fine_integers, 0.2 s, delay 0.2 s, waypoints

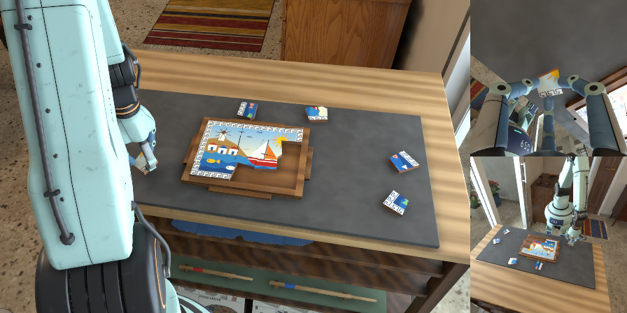R 336 190 61, 1 0 -100, 43 -90 0, 35, tips 0 -25 146, 22 13 146, -22 13 146. Base. Camera -158 -209 718, 63 22 -75, 28 -96 -5
33623,18962,6113,-30645,-6849,-98,3509,0,-2522,14559,2246,1274,14575,-2219,1277,14566,0,0,0

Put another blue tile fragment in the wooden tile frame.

38111,8195,7467,-30118,-8839,-64,2103,0,-2025,14360,1593,896,14287,-1517,878,14266,-25,27,0
